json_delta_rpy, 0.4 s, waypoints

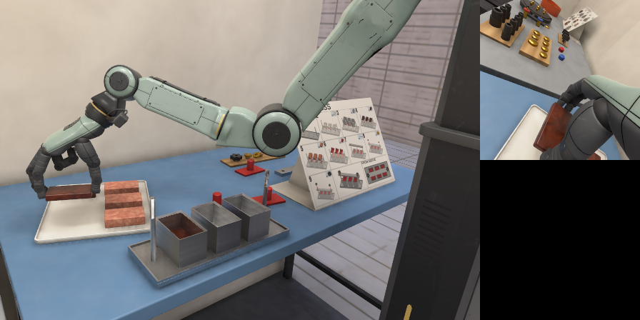R 457 545 102, 1 1 -100, 28 96 2, 86, tips 19 4 149, 31 109 150, 8 109 150, -14 51 67. Base. Camera -344 662 448, 77 -55 -33, -56 -82 6

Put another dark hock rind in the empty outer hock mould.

{"arm": {"position": {"x": 0.0, "y": 0.0, "z": -0.3}, "grip": 0.62, "thumb": {"thumb_x": 0.9, "thumb_y": 14.3, "thumb_z": 0.7}, "index": {"index_x": -0.6, "index_y": -6.8, "index_z": 0.9}, "middle": {"middle_x": -0.2, "middle_y": -6.8, "middle_z": -0.3}, "ring": {"ring_x": 0.0, "ring_y": 0.8, "ring_z": -0.2}}, "base": {"forward": -1.9, "left": 0.0, "turn_left": 0.1}}
